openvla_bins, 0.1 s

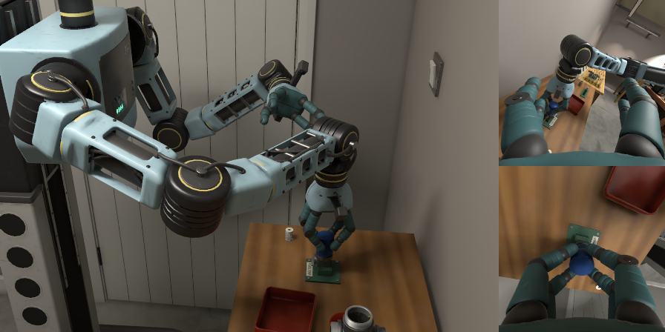R 149 144 1068, 0 88 48, -99 6 -12, 10, tips 19 -13 130, 19 13 130, -19 12 130, -19 -13 130. L 95 -87 1090, 15 54 -83, -89 -30 -35, 112, tips 19 66 131, 19 -66 131, -19 -66 131, -19 66 131. Base. Camera 720, 0 -88 -48

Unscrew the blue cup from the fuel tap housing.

128 128 128 127 111 119 0 128 128 128 128 128 128 128 128 128 128 128 128 128 128 128 128 128 128 255 128 128 128 128 128 128 128 128 128 128 128 128 128 128 128
